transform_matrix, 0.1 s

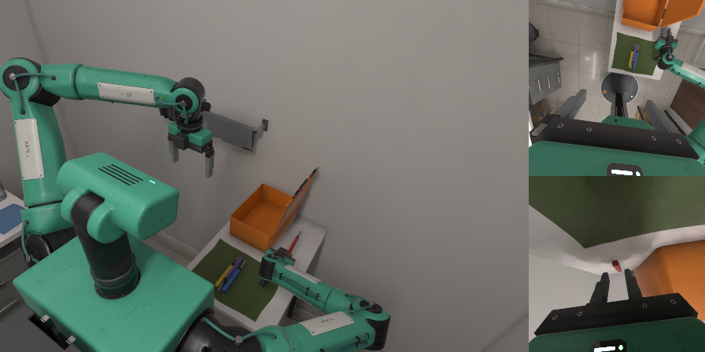R 660 -140 41, 83 3 -56, -3 100 0, 29. L 408 114 530, 0 0 -100, 0 -100 0, 110. Base. Camera -138 -368 1063, 72 33 -61, 49 -87 10
right matrix: -0.562 -0.034 0.827 0.660 -0.019 0.999 0.029 -0.140 -0.827 0.001 -0.562 0.041; gripper: 0.029
left matrix: 1.000 0.001 -0.001 0.408 0.001 -1.000 0.000 0.114 -0.001 0.000 -1.000 0.530; gripper: 0.110
base: 0.000 0.000 0.000

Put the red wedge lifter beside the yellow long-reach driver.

right matrix: -0.561 -0.034 0.827 0.679 -0.018 0.999 0.029 -0.141 -0.827 0.001 -0.562 0.037
left matrix: 1.000 0.001 0.000 0.408 0.001 -1.000 -0.001 0.114 0.000 0.001 -1.000 0.530
